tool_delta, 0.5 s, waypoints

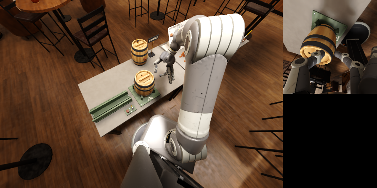R 142 625 482, -34 91 -23, 77 13 -63, 30, tips 0 -28 176, 30 124 157, 0 25 178, -30 125 157. Base. Camera 918, 0 91 42, 100 0 0

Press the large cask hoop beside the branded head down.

R513490506502493537499t500500500i500501500m500500500r500500500 B500500500
